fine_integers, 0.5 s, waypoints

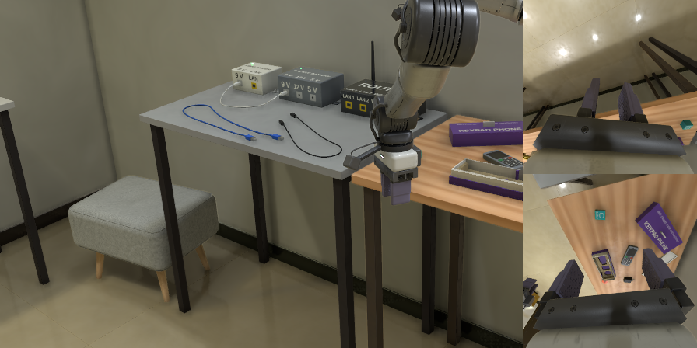R 274 -115 268, 0 0 -100, 0 -100 0, 94. L 90 295 108, 0 0 -100, 85 -53 0, 32. Base. Camera -645 1366 741, 66 -63 -40, -72 -69 -8
27421,-11469,26783,31416,-1,-5,9400,8966,29492,10795,27411,15267,-42,3222,0,0,0

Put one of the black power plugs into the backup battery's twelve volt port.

27478,-11494,26801,31416,0,0,9400,9007,29490,10792,27418,15258,-39,3222,2024,39,-825
